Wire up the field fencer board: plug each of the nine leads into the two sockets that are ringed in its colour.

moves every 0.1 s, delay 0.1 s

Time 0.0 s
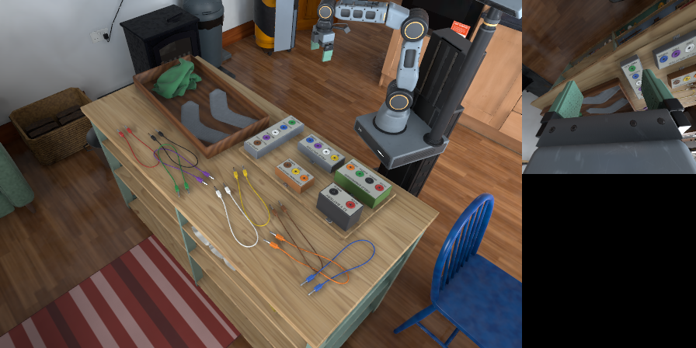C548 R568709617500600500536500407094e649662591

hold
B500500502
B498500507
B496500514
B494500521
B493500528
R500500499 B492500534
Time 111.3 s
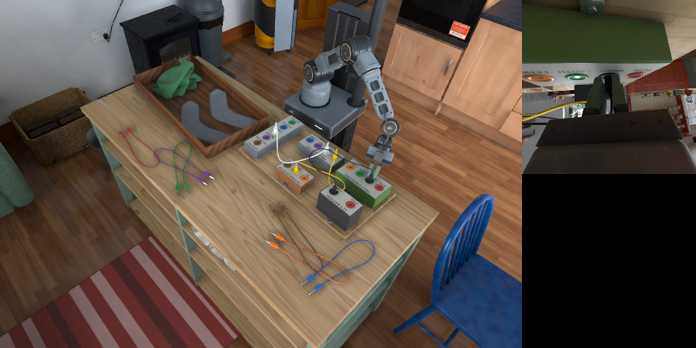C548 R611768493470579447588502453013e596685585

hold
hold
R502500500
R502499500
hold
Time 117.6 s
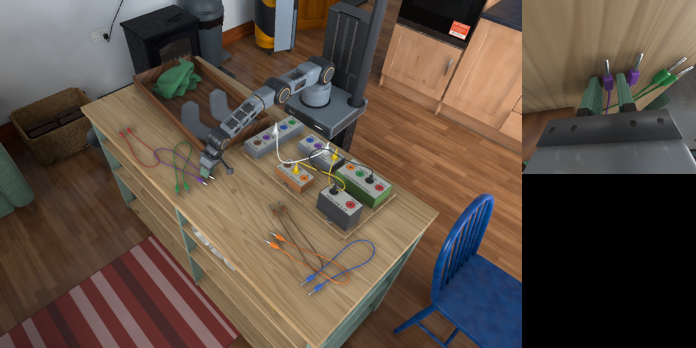C548 R446789514467594493455478414025e520729579

hold
hold
hold
hold
hold
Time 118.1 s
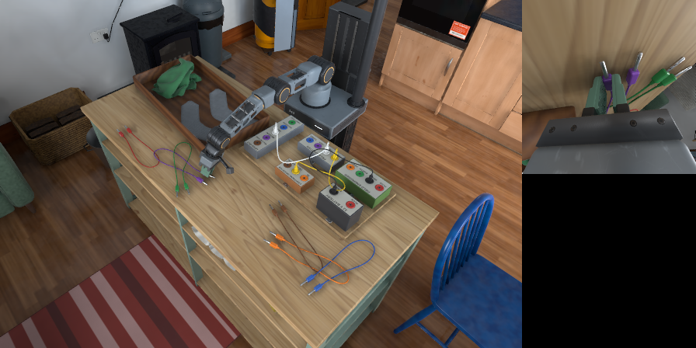C548 R446788514467594493455478413013e520729579

hold
R509483500501502499500
R522468500502504496500
R539474497504507494500
R550494493507509492500
R555502489508511493500
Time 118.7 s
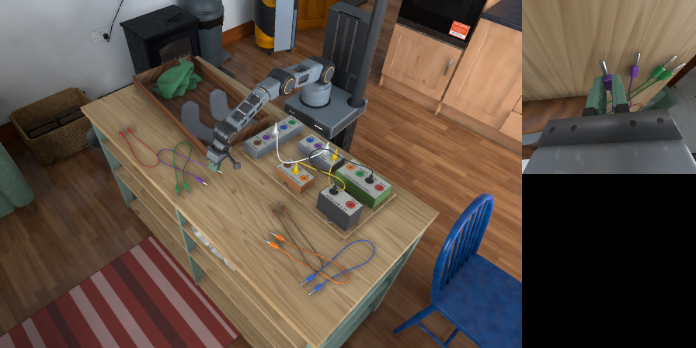C548 R458780513473596499447485416013e524718578

R555501488508511495500
R555500487507512496500
R551502485506512497500
R540515487504510499500
R527529491503506500500
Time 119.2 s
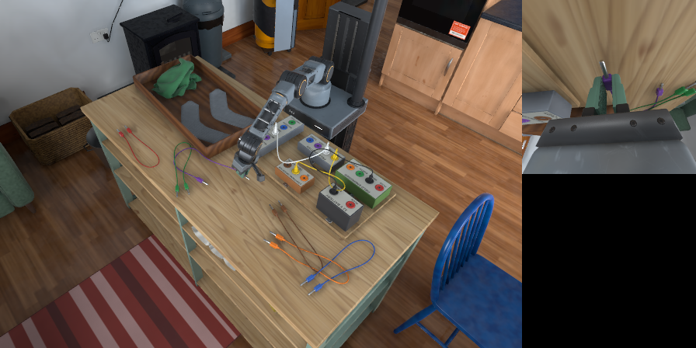C548 R486781506482597516430499428013e536716571

R513524495501503500500
R504509498500501500510
R500500500500500500507
hold
hold
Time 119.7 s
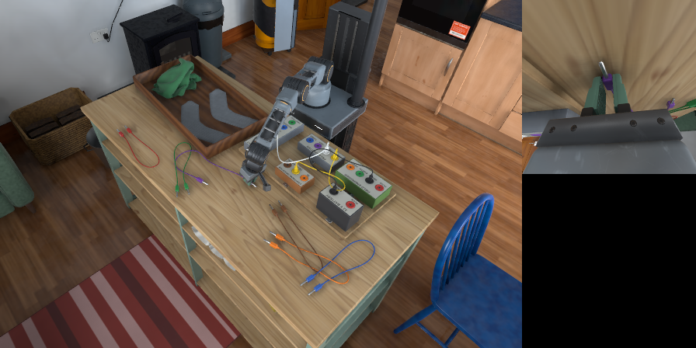C548 R491789504482596519427500431020e538720568

R500501500498500499500
R500503500492500493500
R500505500486500486500
R500504501483500483500
R499500500481500483500
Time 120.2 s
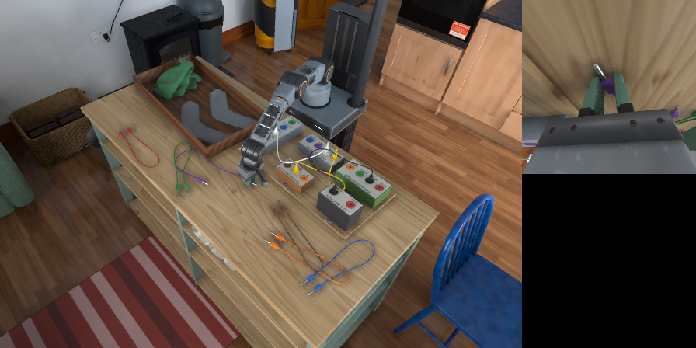C548 R491790504495600505427500431020e536716570

R500497500481500483500
R500497500482500482500
R500496500482500482500
R500496500482500483500
R500496500482500483500
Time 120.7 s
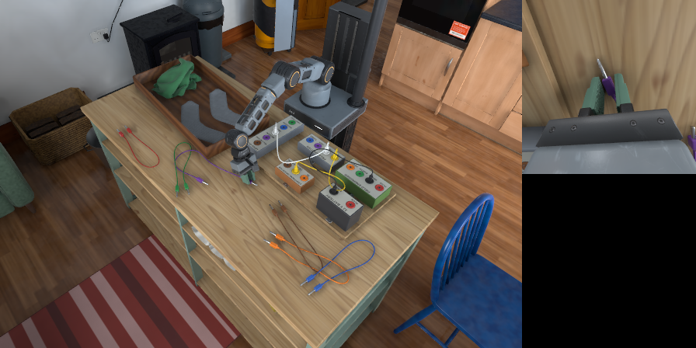C548 R491788504527592471427500431020e528710578

R501497500482500483500
R500497500481500482500
R500497500482500483500
R500498499484500485500
R501498499486500487500
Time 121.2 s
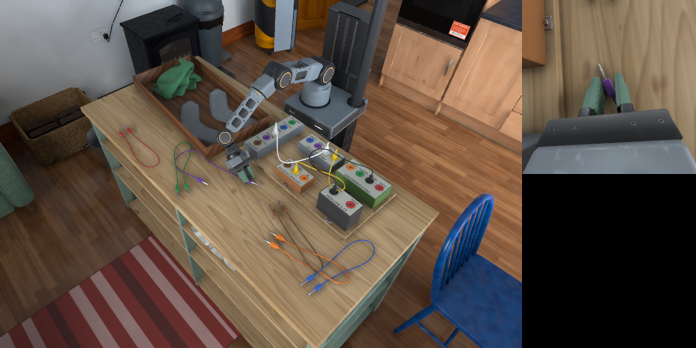C548 R491787504552565445427500432020e520713583

R501498500491500491500
R500499500495500494500
R500499500497500497500
hold
hold
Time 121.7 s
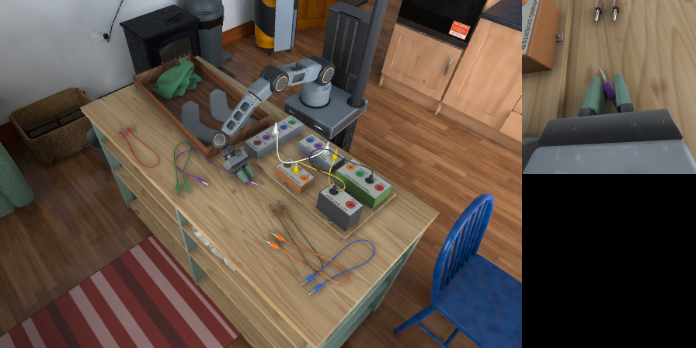C548 R491786504559550437427500432020e517719585

hold
R500500500500493499500
R500500501500486499500
R499501501500484500500
R500501501500486500500
R501504501500491500500
